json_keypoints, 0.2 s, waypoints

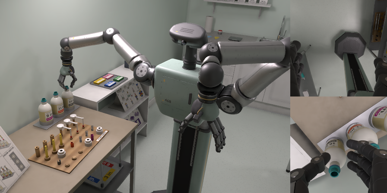R 129 -816 213, 4 -2 -100, 95 -31 4, 29, tips 0 -24 145, 23 23 147, 0 23 146, -23 23 147. L 424 234 420, 0 0 -100, 0 -100 0, 126, tips 0 76 145, 23 -74 147, 0 -74 147, -23 -74 147. Base. Camera 1174 481 940, -75 -49 -44, -56 82 5
{"right": {"points": [124.1, -813.7, 332.4, 105.3, -808.2, 211.5, 152.2, -823.7, 213.6], "thumb": [0.0, -24.0, 144.6], "index": [23.0, 22.6, 146.6], "middle": [0.0, 23.1, 146.3], "ring": [-23.0, 22.6, 146.6]}, "left": {"points": [424.7, 233.6, 540.4, 424.5, 160.6, 420.3, 424.4, 306.7, 420.5], "thumb": [0.0, 75.7, 144.9], "index": [23.0, -74.0, 146.6], "middle": [0.0, -74.0, 146.6], "ring": [-23.0, -74.0, 146.6]}, "base": [0.0, 0.0, 0.000]}

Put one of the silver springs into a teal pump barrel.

{"right": {"points": [169.2, -731.0, 309.2, 155.2, -725.1, 187.9, 198.5, -740.2, 190.9], "thumb": [0.0, -22.0, 144.2], "index": [23.0, 22.1, 146.6], "middle": [0.0, 21.7, 146.3], "ring": [-23.0, 22.1, 146.6]}, "left": {"points": [424.7, 233.5, 540.5, 424.6, 160.4, 420.5, 424.5, 306.5, 420.4]}, "base": [0.0, -0.1, 0.001]}
